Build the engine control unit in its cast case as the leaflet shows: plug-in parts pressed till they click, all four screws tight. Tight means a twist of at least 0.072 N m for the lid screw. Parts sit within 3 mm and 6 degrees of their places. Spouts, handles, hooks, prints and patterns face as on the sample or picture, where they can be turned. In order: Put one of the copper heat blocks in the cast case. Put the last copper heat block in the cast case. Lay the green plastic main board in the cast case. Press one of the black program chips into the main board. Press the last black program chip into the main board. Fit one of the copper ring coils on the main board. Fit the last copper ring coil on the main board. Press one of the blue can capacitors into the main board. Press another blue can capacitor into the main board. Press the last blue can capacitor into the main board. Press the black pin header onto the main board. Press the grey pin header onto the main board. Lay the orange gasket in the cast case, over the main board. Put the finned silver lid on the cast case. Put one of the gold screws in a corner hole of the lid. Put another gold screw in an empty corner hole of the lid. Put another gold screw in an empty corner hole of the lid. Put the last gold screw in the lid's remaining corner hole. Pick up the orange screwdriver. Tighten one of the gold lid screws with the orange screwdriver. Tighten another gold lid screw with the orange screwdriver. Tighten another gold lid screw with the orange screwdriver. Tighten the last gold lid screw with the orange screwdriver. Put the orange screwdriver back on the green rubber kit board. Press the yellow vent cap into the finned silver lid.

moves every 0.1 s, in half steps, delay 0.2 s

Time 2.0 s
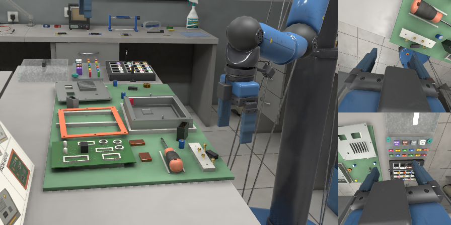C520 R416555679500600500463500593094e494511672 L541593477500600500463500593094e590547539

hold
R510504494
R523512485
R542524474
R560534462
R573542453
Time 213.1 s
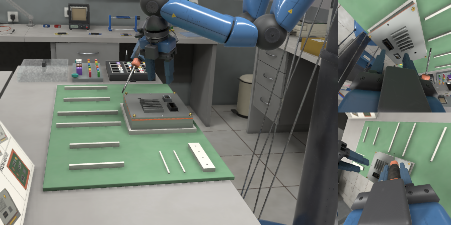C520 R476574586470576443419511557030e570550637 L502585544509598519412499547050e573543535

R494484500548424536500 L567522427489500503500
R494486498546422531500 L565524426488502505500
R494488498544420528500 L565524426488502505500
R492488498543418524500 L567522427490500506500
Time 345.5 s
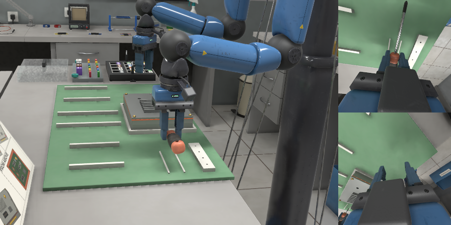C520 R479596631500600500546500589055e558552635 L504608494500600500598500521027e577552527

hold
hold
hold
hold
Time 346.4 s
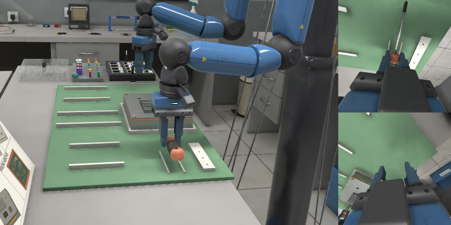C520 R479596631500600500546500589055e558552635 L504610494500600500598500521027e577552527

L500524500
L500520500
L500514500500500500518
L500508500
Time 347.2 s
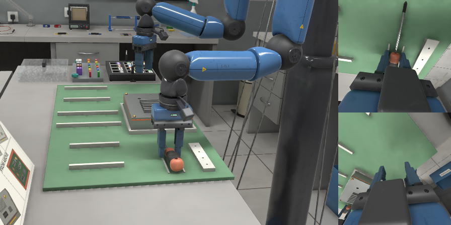C520 R479596631500600500546500589055e558552635 L504616494500600500598500520045e577552527

hold
hold
R511502490500502500492
R522506479
R536508464500504500500
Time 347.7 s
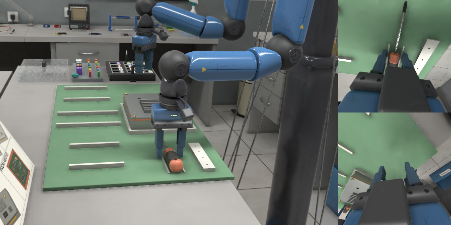C520 R480597630500600500547500588055e558552635 L504616494500600500598500520045e577552527

R550510451500506500500
R562514440500506500500
R567516433498506499500
R565516436498506499500
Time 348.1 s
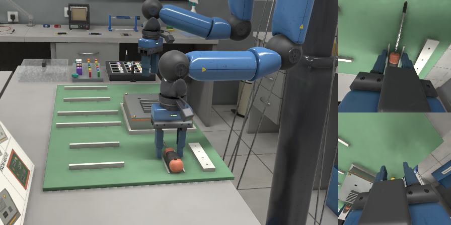C520 R488599622500600500550500587047e568552636 L504616494500600500598500520045e577552527

R556514447499506498500
R541510461499506498500
R528506472
R512502485
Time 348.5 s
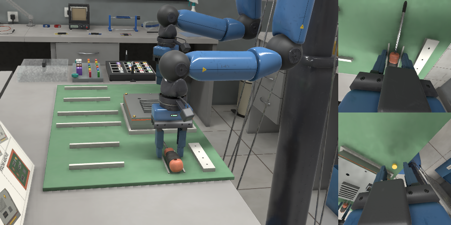C520 R501602609500600500554499584047e574551641 L504616494500600500598500520045e577552527

hold
R500500500500500500500
hold
hold
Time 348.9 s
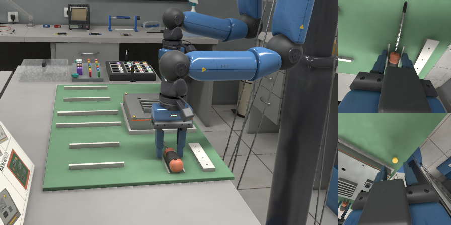C520 R504603606500600500554500584047e575551642 L504616494500600500598500520045e577552527

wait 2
R502512501500500500490
R503524503
R503530503499500502500
R502532501
R500532500
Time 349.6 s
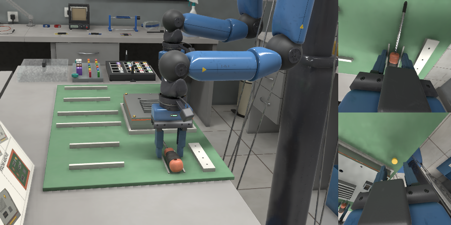C520 R504606607500600500554500584047e576551643 L504616494500600500598500520045e577552527

R500532500
R498530499
R500526500
R500514500
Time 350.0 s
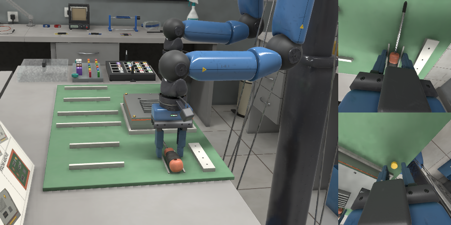C520 R504613607500600500555500584037e576551643 L504616494500600500598500520045e577552527

hold
hold
R500500500500500500462
hold
hold
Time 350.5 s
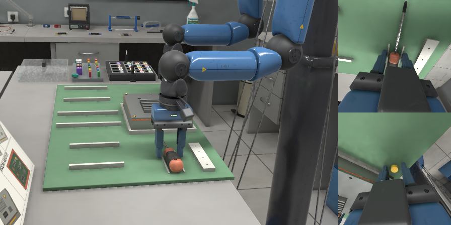C520 R504616607500600500555500584037e576551642 L504616494500600500598500520045e577552527

R500498500
hold
hold
hold
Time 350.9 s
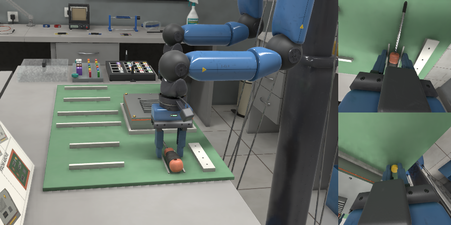C520 R504616607500600500555500584018e576551642 L504616494500600500598500520045e577552527

hold
R500480500
R500458500
R497434495
R491420487
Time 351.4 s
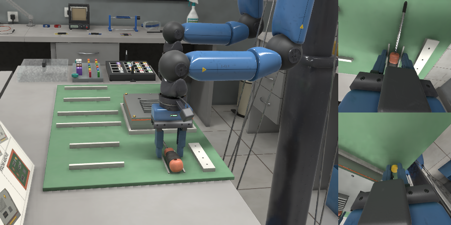C520 R504612607500600500555500584018e576551643 L504616494500600500598500520045e577552527

R467440460
R444470431
R428490413
R421498407
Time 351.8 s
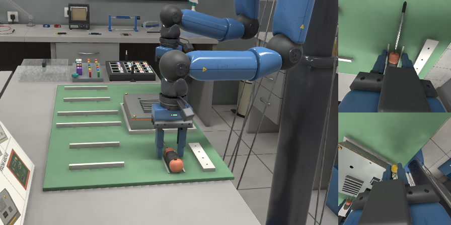C520 R496599596500600500554500584018e566552638 L504616494499600500598501521045e577552527

R427500410
R436500421
R456508447
R478514473
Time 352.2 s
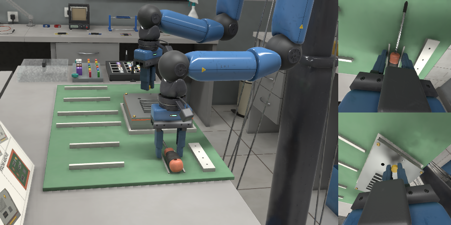C520 R482599579500600501555499584018e546551625 L504616494500600500598500520045e577552527

R494512490
hold
hold
hold
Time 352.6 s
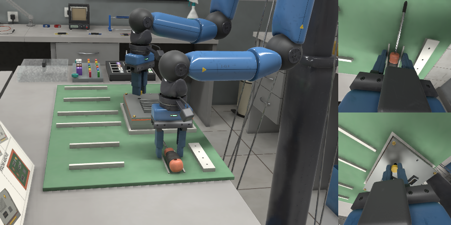C520 R479601575500600500554500584018e543550622 L504616494500600500598500520045e577552527

hold
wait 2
R501506502
R501512504
R501516504
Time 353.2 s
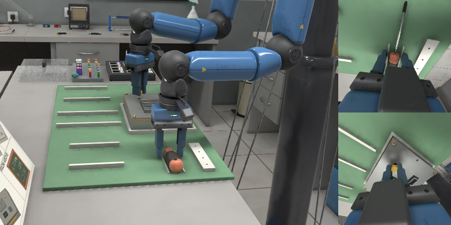C520 R479602575500600500555500584018e543550622 L504616494500600500598500520045e577552527

R500516500
R500510500
hold
hold
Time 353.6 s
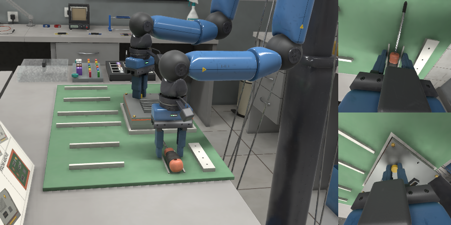C520 R479605576500600500554500584018e544550623 L504616494500600500598500520045e577552527

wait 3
R500508500
R500516500
R500524500
R499530502
hold
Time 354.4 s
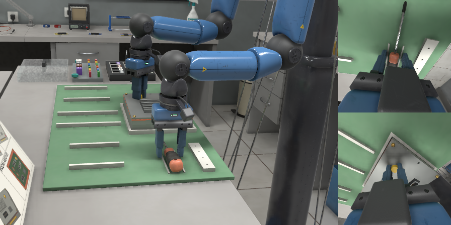C520 R479605576499600500555500584018e543550622 L505616494499600500598501520045e577552527

R499528502
hold
hold
hold
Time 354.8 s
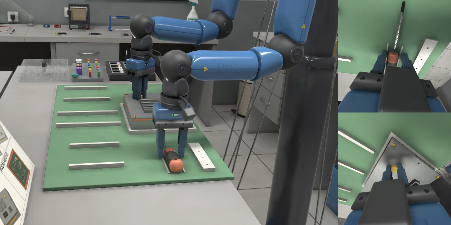C520 R479606576499600500554501584018e543550622 L505616494499600500598501520045e577552527

R499520502
R499514502
R499506502
R499500502501500498512
hold
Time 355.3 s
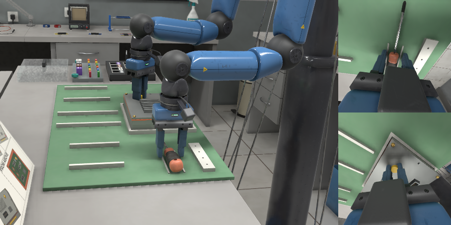C520 R479606576500600500554500584018e544550623 L504616494499600500598501521045e577552527

hold
hold
hold
hold
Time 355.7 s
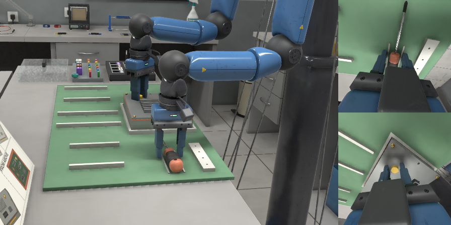C520 R479606576500600500554500584030e543550623 L504616494499600500598500520045e577552527

R501484498 L500488500
R499468502500500500540 L500472500
R496458514500500500540 L500454500
R494458531500500500540 L500440500
